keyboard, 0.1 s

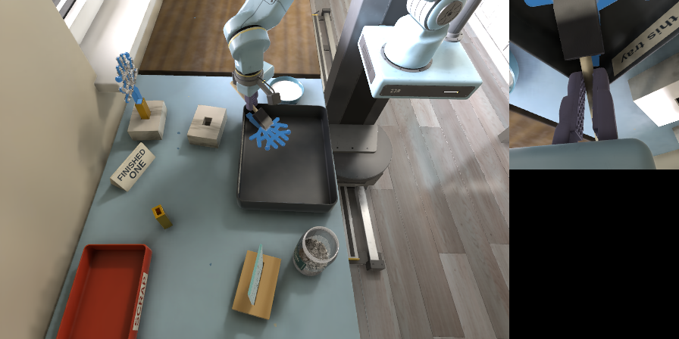R -4 549 530, 4 100 -3, -62 0 -79, 9. Base. Camera 614, 1 86 51, 100 -1 0

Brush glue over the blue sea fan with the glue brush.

> r2 e1 x9
